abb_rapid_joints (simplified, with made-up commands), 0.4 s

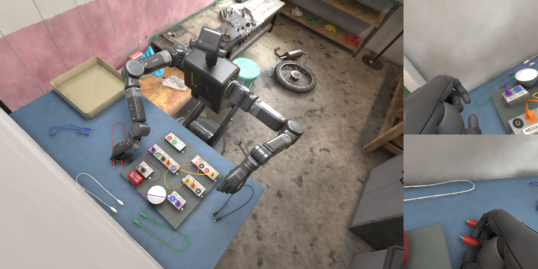R joints 111 8 -119 71 65 -63 128, 692 -31 -1, 27 28 -92, 72 -70 0, 11, tips 18 29 106, 17 65 108, 6 43 74, -10 40 66, -22 39 60. L joints 130 88 -101 103 90 -49 19, 534 440 191, 37 -21 -90, -92 -1 -38, 11, tips 18 -29 106, 18 -65 108, 6 -44 74, -10 -40 66, -21 -39 60. Torso joints 184. Base. Camera 897 472 1103, -48 -23 -85, -62 78 13
T_ROB_R: MoveAbsJ [111.3,7.9,-118.7,70.9,64.7,-63.4,127.6], v10, fine, tool0;
T_ROB_R: g_MoveTo 10.6;
T_ROB_R: Set_thumb [17.6,28.7,106.4];
T_ROB_R: Set_index [17.4,65.2,107.9];
T_ROB_R: Set_middle [6.1,43.3,74.0];
T_ROB_R: Set_ring [-10.0,39.8,65.8];
T_ROB_R: Set_little [-21.6,38.7,59.5];
T_ROB_L: MoveAbsJ [130.2,88.3,-101.1,103.2,89.6,-48.7,19.0], v10, fine, tool0;
T_ROB_L: g_MoveTo 10.6;
T_ROB_L: Set_thumb [17.7,-28.8,106.5];
T_ROB_L: Set_index [17.7,-65.4,107.7];
T_ROB_L: Set_middle [6.5,-43.5,74.0];
T_ROB_L: Set_ring [-10.1,-40.0,65.9];
T_ROB_L: Set_little [-21.4,-38.9,59.8];
Set_torso [183.8];
Set_base [0.0,0.0,0.0];

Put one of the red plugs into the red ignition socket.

T_ROB_R: MoveAbsJ [109.9,8.1,-117.4,70.6,63.4,-64.0,127.3], v20, fine, tool0;
T_ROB_R: Set_thumb [17.6,28.9,106.5];
T_ROB_R: Set_index [17.4,65.3,107.7];
T_ROB_R: Set_middle [5.8,44.0,73.5];
T_ROB_R: Set_ring [-10.0,39.7,65.7];
T_ROB_R: Set_little [-21.2,39.2,59.2];
T_ROB_L: MoveAbsJ [130.0,88.3,-101.3,103.2,89.6,-48.4,19.0], v10, fine, tool0;
T_ROB_L: g_MoveTo 10.9;
T_ROB_L: Set_thumb [17.7,-29.1,106.4];
T_ROB_L: Set_index [17.6,-65.9,107.9];
T_ROB_L: Set_middle [6.5,-43.6,74.2];
T_ROB_L: Set_ring [-10.2,-40.4,65.4];
T_ROB_L: Set_little [-20.7,-39.0,59.1];
Set_torso [185.1];
Set_base [-0.1,-0.1,0.0];
